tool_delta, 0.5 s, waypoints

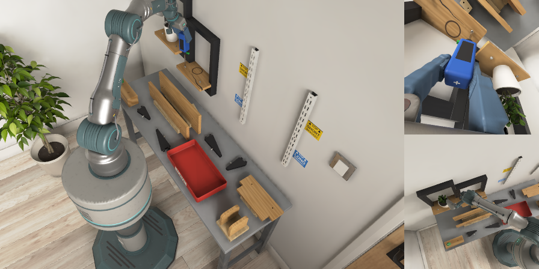R -92 906 1416, 24 92 31, -80 0 60, 41. Base. Camera 1373, 2 77 64, 100 -2 0

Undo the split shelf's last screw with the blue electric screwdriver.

R503500506500500500489 B500500500
